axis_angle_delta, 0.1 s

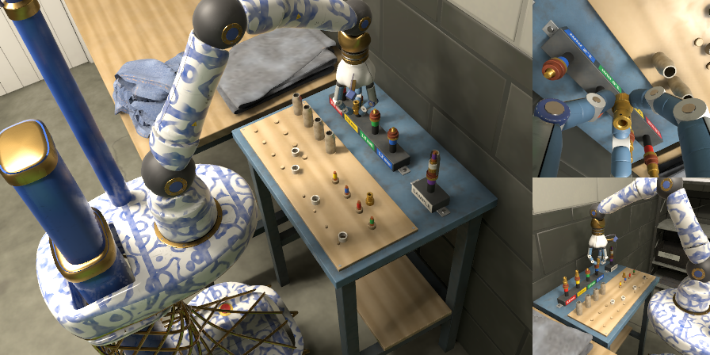R 534 36 151, -1 0 -100, -38 92 0, 16, tips 0 -15 146, 15 9 146, -14 8 146. Base. Camera 1 -877 1101, 19 65 -74, 89 -43 -14

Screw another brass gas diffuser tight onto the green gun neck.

position: 2.3 0.6 0.8; rotation: 0.01 -0.02 1.00 28.0; gripper: 0.1; thumb: 0.0 0.6 -0.3; index: -0.6 -0.3 -0.3; middle: 0.6 -0.4 -0.3
base: 0.0 0.0 0.0
